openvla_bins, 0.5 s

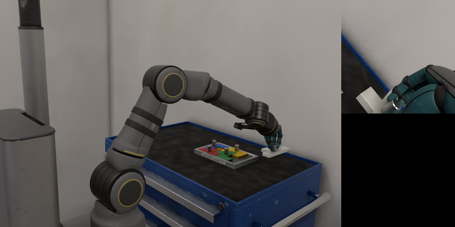R 345 110 1121, 21 86 47, 64 -48 59, 9, tips 13 28 104, 20 50 105, 5 49 105. Base. Camera 437, 3 -97 -24

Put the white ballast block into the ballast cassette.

61 133 140 129 113 128 0 128 128 128 128 128 128 128 128 128 128 128 128
